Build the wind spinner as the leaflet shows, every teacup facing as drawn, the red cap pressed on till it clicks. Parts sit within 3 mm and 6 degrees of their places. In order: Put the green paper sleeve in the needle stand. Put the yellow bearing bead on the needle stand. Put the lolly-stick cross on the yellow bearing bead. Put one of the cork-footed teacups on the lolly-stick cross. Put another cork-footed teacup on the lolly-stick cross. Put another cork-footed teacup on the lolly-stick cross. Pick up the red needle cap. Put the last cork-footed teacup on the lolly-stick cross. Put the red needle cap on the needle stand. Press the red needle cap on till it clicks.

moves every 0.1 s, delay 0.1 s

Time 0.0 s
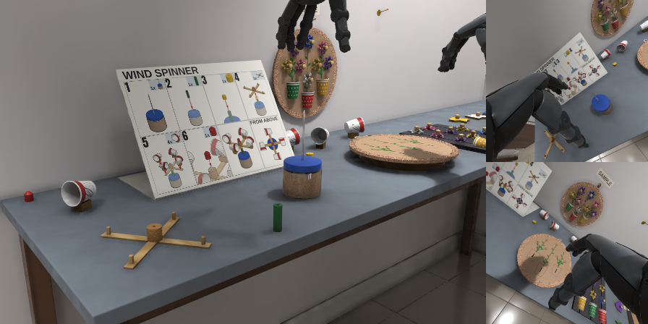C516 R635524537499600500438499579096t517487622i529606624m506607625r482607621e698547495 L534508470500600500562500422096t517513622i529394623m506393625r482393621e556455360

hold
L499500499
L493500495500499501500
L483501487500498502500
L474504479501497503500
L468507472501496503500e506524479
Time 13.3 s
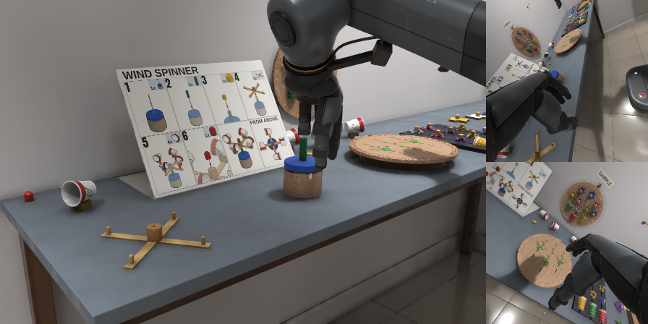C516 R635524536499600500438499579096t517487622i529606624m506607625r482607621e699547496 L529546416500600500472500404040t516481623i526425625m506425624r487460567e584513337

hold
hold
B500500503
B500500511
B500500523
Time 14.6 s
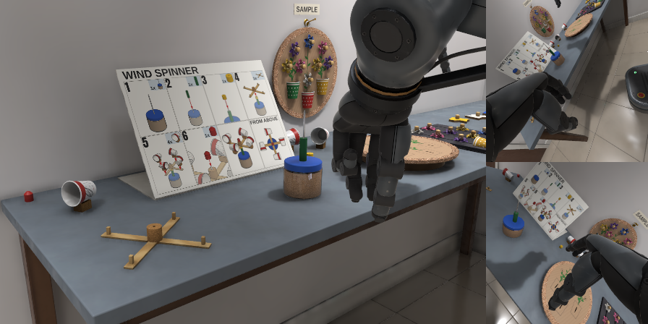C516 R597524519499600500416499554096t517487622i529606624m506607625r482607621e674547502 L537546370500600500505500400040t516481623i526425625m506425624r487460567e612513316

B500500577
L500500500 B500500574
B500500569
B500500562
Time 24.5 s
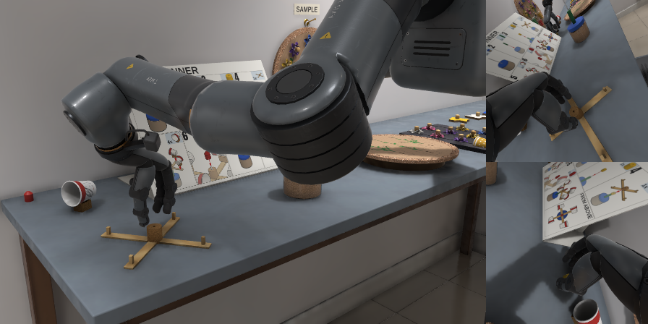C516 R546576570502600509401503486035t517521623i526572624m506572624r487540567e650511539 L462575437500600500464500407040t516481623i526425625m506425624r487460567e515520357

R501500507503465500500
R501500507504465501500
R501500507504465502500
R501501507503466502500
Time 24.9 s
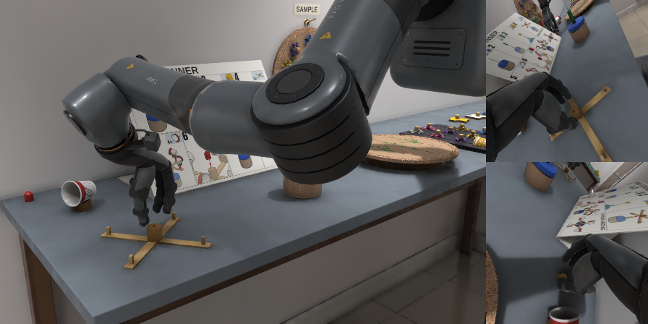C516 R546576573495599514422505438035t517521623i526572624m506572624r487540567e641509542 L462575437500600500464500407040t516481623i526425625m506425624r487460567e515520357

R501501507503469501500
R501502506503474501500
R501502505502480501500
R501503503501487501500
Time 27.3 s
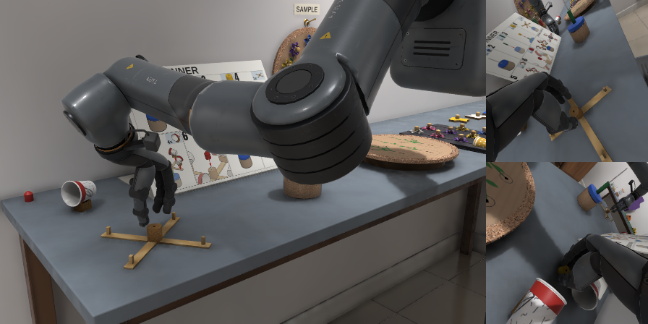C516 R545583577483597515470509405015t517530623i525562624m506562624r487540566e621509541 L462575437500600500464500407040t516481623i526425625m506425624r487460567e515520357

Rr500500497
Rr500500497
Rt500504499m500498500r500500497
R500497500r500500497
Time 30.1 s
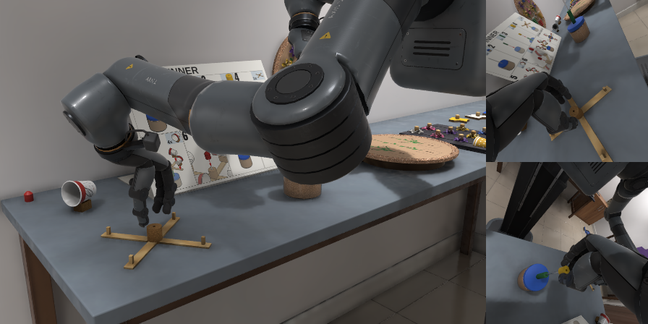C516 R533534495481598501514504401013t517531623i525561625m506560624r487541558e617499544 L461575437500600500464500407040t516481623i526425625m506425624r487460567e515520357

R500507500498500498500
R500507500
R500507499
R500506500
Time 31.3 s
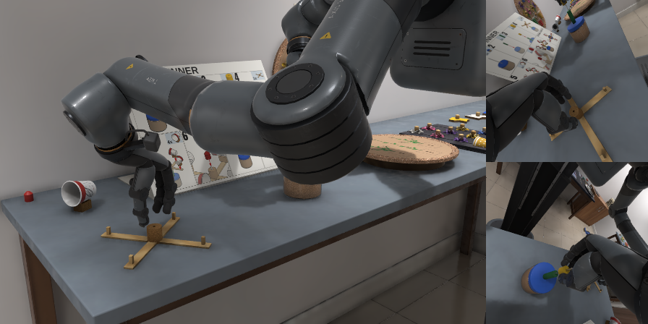C516 R532547495483599499514501401013t517531623i525561625m506560624r487541558e617504543 L462575437500600500464500407040t516481623i526425625m506425624r487460567e515520357

R500513500t501504499i500498499r500501500
R500506500499500500500t500501500i500499500m500499500r500501500
Rt500499500i500501500m500501500r500499500
Rt500499500i500501500m500502500r500499500
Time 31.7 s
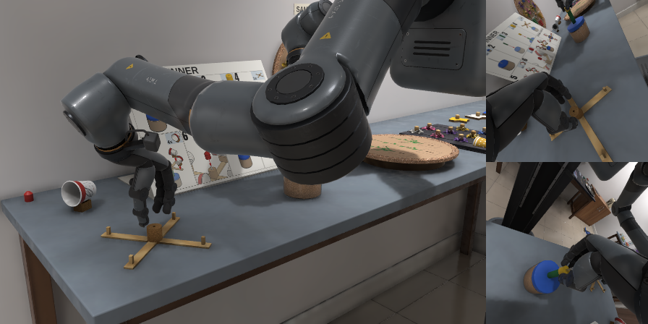C516 R532551495483599498514500401014t517530623i525561625m506560624r487542558e618506542 L462575437500600500464500407040t516481623i526425625m506425624r487460567e515520357

Rt500498500i500502500m500503500
Rt500498500i500503500m500503500
Rt500496500i500504500m500504500
Rt500497500i500505500m500505500r500499504
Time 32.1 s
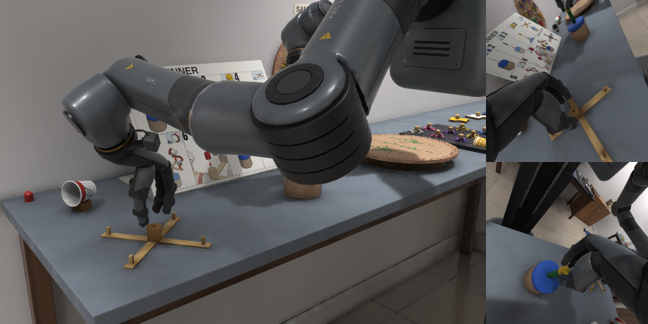C516 R532551495483599498514500401019t517528623i525564625m506563624r487541558e618506542 L461575437500600500464500407040t516481623i526425625m506425624r487460567e515520357

Rr500499506
hold
Rr500500504
Rm500501500r500500503
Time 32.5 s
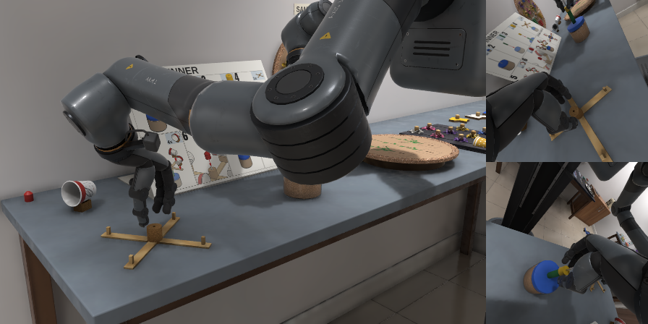C516 R532551495483599498514500401026t517526623i525568625m506568624r487540564e618506542 L462575437500600500464500407040t516481623i526425625m506425624r487460567e515520357

hold
hold
R500484500t500494500i501506500m500506500 L500510500
R500467501t500488500i501512500m500511500 L500519500t500497500i500503500m500503500
R501457503500502500500t500484500i502516500m500516500 L501518500t500492500i499508500m500508500
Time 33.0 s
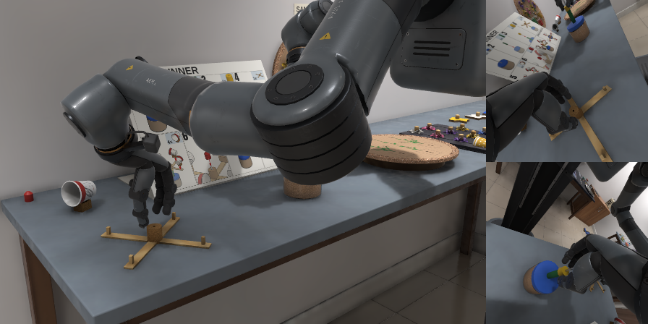C516 R532549495483599498514500401029t517524623i526569625m506570624r487540566e618505542 L461577437500600500464500407040t516481623i526425625m506425624r487460567e515521357

R502452509500506499500t500486500i501513500m500513500 L500512500t500488500i499512500m500512500
R506454525500516497500 L501506500t500489500i499511500m500511500
R509460541500527496500e529478511 Lt501499500i500502500m500501500
R511469551499533496500e539478510 Lt501496499i500502499m500501499r500500498
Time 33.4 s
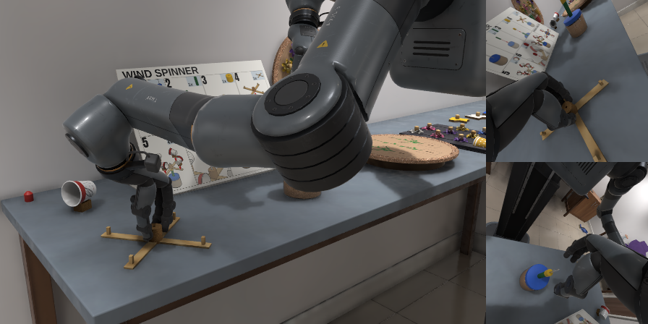C516 R534529500485599500502501400061t516508623i527586625m506586624r487540566e620497545 L462583436500600500464500407020t516472623i525435625m506436625r487460567e516522358

R512476555499536496500 Lt502491497i500504498m500502498r500500497
R512482556498537496500 Lt501491498
R512485556498537496500 Lt501492498i500506499m500504499r500500497
R512490555497536496500 Lr500500497
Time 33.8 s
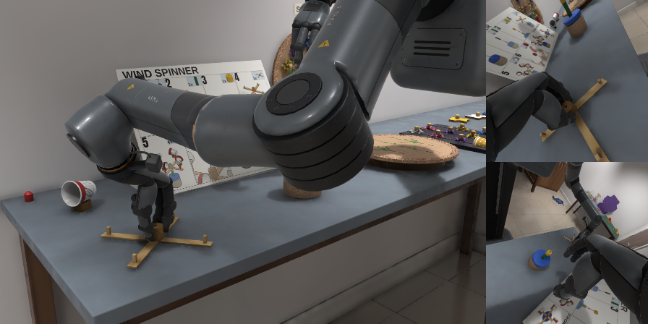C516 R539518524492600504451500413064t516506623i527587625m506587624r487540566e637489548 L462583437500600500464500407018t517470623i525435624m506436624r487460564e516522358

R512494554497535497500 Lt500492498r500500497
R511500546497530498500 Lr500500497
R509505538498524498500
R505509525499516499500 Lr500499497
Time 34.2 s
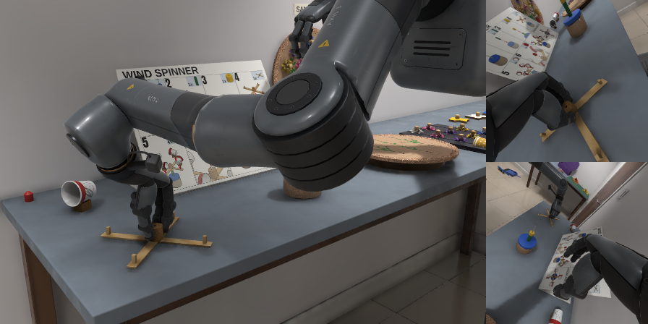C516 R544515546499600501414500449064t516506623i527587625m506587624r487540566e649486547 L462583437500600500464500407018t516470623i525435625m506437624r487460560e516522358

R503512513500509499500
R501508505
R500502501 Lr500499499
hold
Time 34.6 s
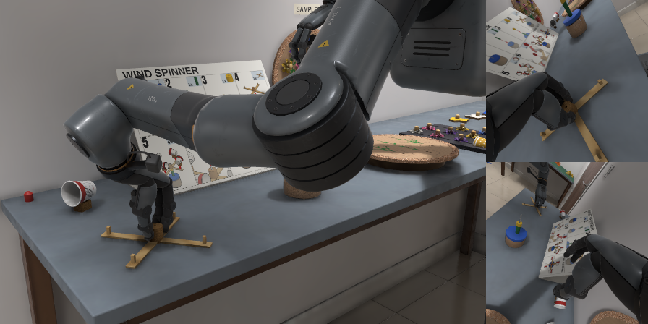C516 R546519554501600500407501463064t516506623i527587625m506587624r487540566e652486546 L462583437500600500464500407018t516470623i525435625m506437624r487459558e516522358

hold
R503495508500505500500 L501486501499501500500
R506492520500512500500 L503470503499502500500
R511503533500519501500e512493497 L512458510500507500500
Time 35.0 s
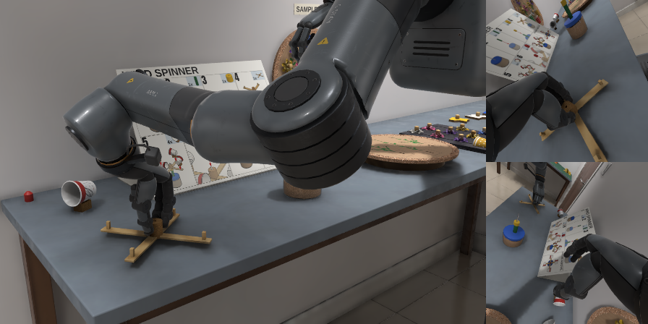C516 R546518556501600500405501468064t516506623i527587625m506587624r487540566e653486546 L462579437500600500463500407018t516470623i525435625m506437624r487458557e515521358

R515519543500524500500 L522451517500512500500
R516532548500526500500 L530452524500516500500
R515540548501527500500 L535456530500518500500
R514547544501525500500 L538461533500521499500
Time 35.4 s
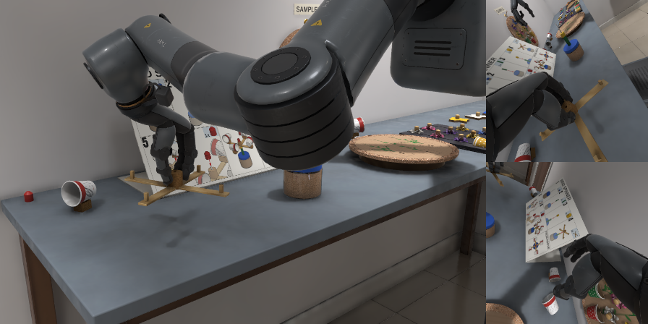C516 R552527575500600499400500504064t516506623i527587625m506587624r487540566e658485545 L472558445499600500446500416018t516470623i525435625m506437624r487458557e511517357

R513550538501522500500 L541465534500522499500
R511554532501519500500 L543468536500523499500e465490525
R508554526501515500500 L544471538501524499500
R505548518501510500500 L545474538501524499500
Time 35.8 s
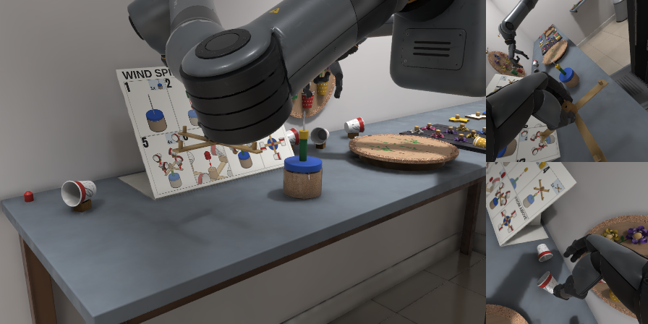C516 R558549591500600499406500535064t516506623i527587625m506587624r487540566e660493543 L490543460500600500421499439018t516470623i525435625m506437624r487458557e498513365

R503540510501506500500 L546476539500525499500
R501529503 L546478539500525499500
R501519501e497505499 L546481540501525499500e475504569
R500509500 L546486540501525498500e485510573
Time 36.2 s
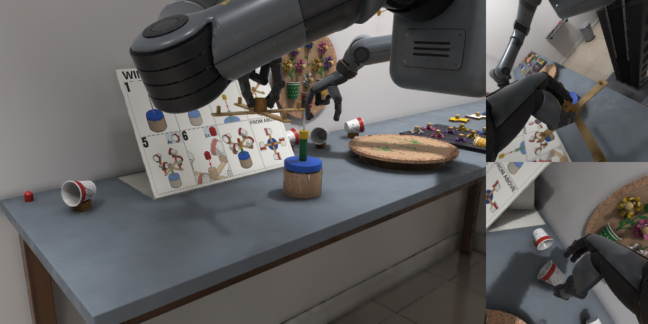C516 R559563595500600500409500542064t516506623i527587625m506587624r487540566e657501542 L508534475500600499405500468018t516470623i525435625m506437624r487458557e482509386

L545490538501524498500e493509573
R500500500 L537498531500520499500e500508560
L528505524500515500500
L518509515501509500500
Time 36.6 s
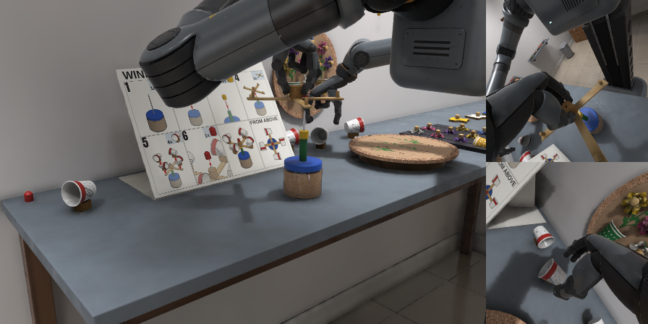C516 R559566595500600500409500542064t516506623i527587625m506587624r487540566e657501542 L528531492501600498400501506018t516470623i525435625m506437624r487458557e478513416

L509511506501504499500
L503507501
L500502500
hold
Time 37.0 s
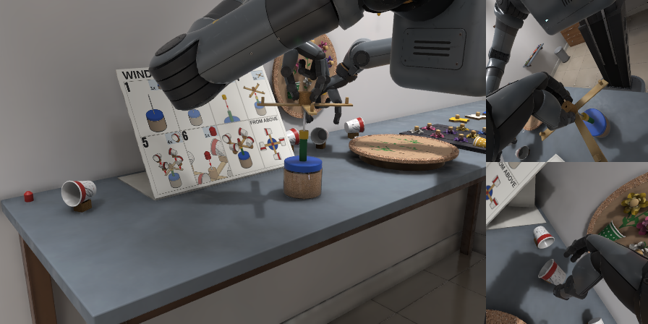C516 R559565595500600500409500542064t516506623i527587625m506587624r487540566e657501542 L532534495502600499401502512018t516470623i525435625m506437624r487458557e480515423

hold
L500503500
L500506499500500499500
R500500500500501500500 L500507499
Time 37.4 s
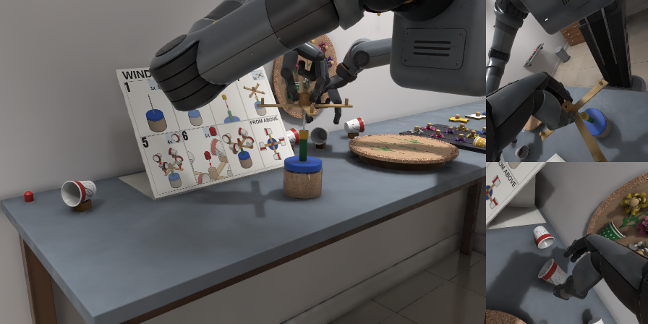C516 R559566595500600500409500542064t516506623i527587625m506587624r487540566e657501542 L532535495502600499401502512018t516470623i525435625m506437624r487458557e480515423

L500506499
L500506500
L500505500
L500503500
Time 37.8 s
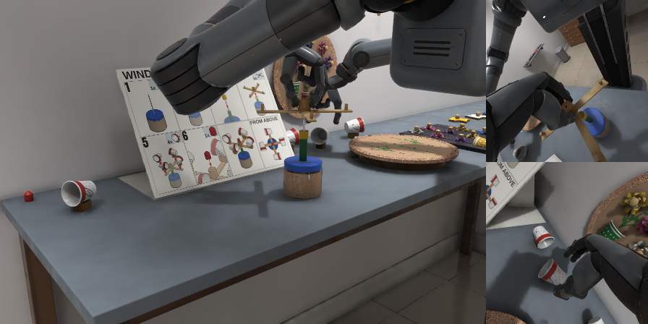C516 R559566595500600500410500543064t516506623i527587625m506587624r487540566e657501542 L532538495502600499401503512018t516470623i525435625m506437624r487458557e481516422

hold
hold
hold
L500511500
L500522500
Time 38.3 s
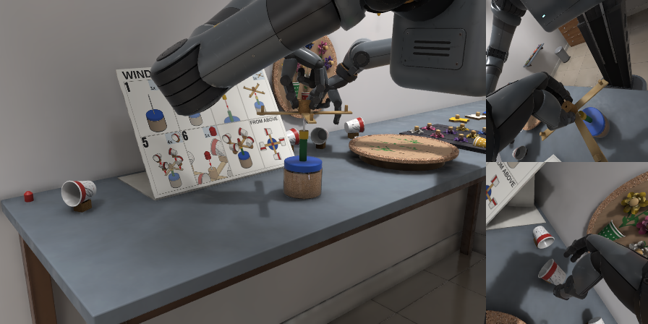C516 R559566595500600500410500543064t516506623i527587625m506587624r487540566e657501542 L532539495503600499401503512018t516470623i525435625m506437624r487458557e481517422

L500522499
L500515499t501494499i500505499m500503499r500499500
L500508500t500498500i500502500m500501500
Lt500501500i500499500m500499500r500501500
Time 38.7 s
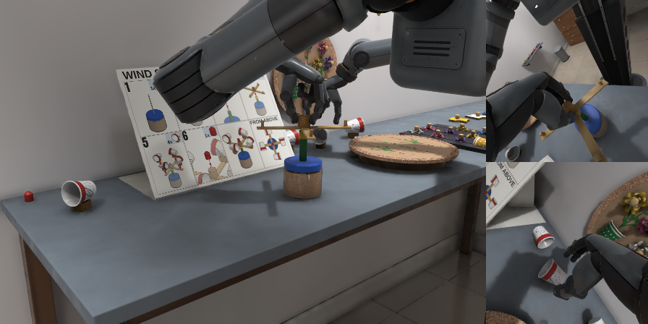C516 R559566595500600500410500543064t516506623i527587625m506587624r487540566e657501542 L532547495503600499401503512018t516470623i525435625m506437624r487458557e482519420

Lt500501500i500498500m500498500r500501500
Lt500502500i500498500m500498500
Lt500502500i500497500m500497500
Lt500505500i501494500m500495500r500500502
Lt501504500m500495500r500501505
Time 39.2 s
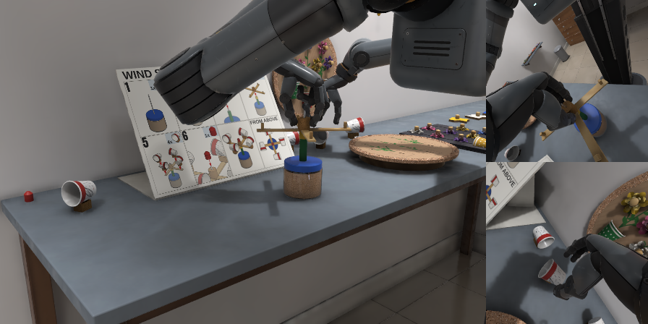C516 R559566595500600500410500543064t516506623i527587625m506587624r487540566e657501542 L532548495502600499401503512023t516473623i525433625m506434624r487458557e482519419

Lt501503500i500497499r500501505
Lt501502500m500498500r500501506
Lr500500505
Lr500500504
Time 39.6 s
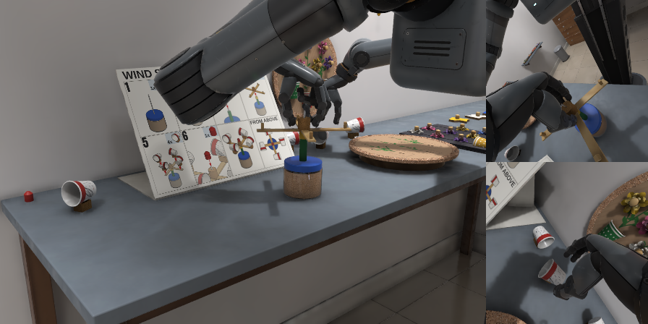C516 R559566595500600500410500543064t516506623i527587625m506587624r487540566e657501542 L532548495502600499401503512032t517477623i526428624m506429624r487460563e482519419

hold
hold
L500485500t500507500i501494500m500493500
L499472499500499500500t500512500i501489500m500488500
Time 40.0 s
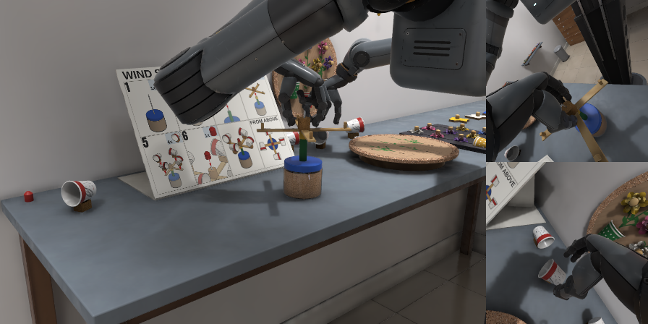C516 R559566595500600500410500543064t516506623i527587625m506587624r487540566e657501542 L532547495503600499401503512033t517478623i526428624m506429624r487460566e482519419

L490472498500493500500t500514500i501486500m500486500
L479480496500484500500t500510500
R500499499 L465489493500475500500
L454496491500468500500
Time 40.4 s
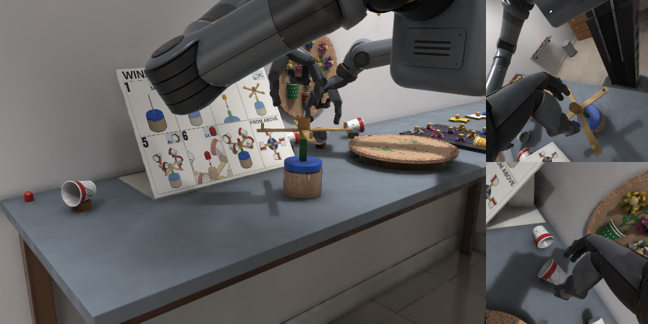C516 R559566595500600500410500543064t516506623i527587625m506587624r487540566e657501542 L525536494502600500400502495061t517492623i527414624m506414624r487460566e480515416

L449500490500464500500
L449503490500463500500
L450504491500463500500
L450505491499464501500
